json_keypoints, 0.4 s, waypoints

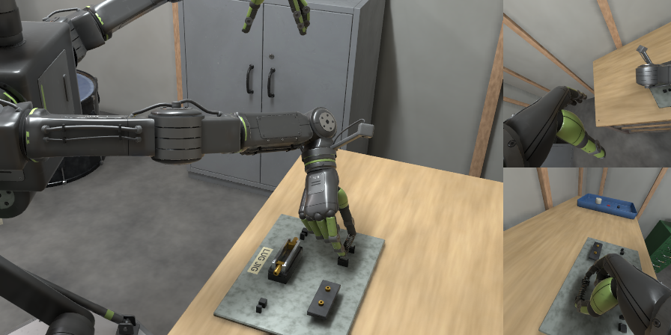R 658 -160 47, 44 -17 -88, -37 -93 -1, 32, tips 15 13 124, 15 77 125, 6 44 71, -10 40 63, -21 40 57. L 518 169 344, 0 0 -100, -100 0 0, 96, tips 15 12 123, 21 -106 124, 4 -106 125, -13 -107 122, -28 -104 102. Camera 507 -1070 737, -2 86 -51, 100 3 1
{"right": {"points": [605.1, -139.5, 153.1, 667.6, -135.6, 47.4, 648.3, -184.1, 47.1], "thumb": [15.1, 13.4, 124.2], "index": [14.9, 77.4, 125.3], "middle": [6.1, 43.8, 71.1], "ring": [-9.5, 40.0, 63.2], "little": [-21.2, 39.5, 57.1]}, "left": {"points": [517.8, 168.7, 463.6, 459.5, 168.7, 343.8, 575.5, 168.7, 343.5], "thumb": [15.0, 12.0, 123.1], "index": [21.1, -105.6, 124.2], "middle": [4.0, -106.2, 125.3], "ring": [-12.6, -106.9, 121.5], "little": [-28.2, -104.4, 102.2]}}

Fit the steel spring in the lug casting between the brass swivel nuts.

{"right": {"points": [560.9, -153.8, 181.1, 621.8, -155.1, 76.1, 608.1, -189.7, 75.2], "thumb": [15.3, 27.7, 122.3], "index": [16.1, 63.8, 123.3], "middle": [6.1, 43.9, 67.2], "ring": [-9.5, 40.2, 59.6], "little": [-20.8, 39.7, 54.2]}, "left": {"points": [517.3, 168.5, 463.8, 459.2, 168.5, 343.9, 575.2, 168.6, 343.8]}}
